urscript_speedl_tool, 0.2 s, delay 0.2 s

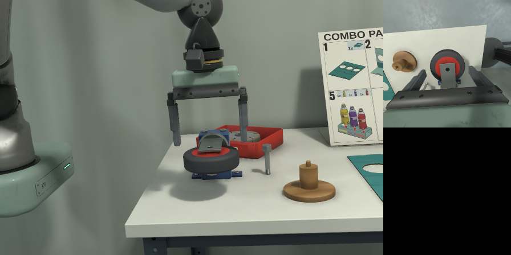R 17 191 778, 0 100 0, -100 0 9, 107. Camera 304, -2 22 98, 100 8 0

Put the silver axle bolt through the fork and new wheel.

speedl(in_tool([-0.118, -0.145, -0.014, 0.01, 0.00, -1.03]), a=5)
rq_move(81)
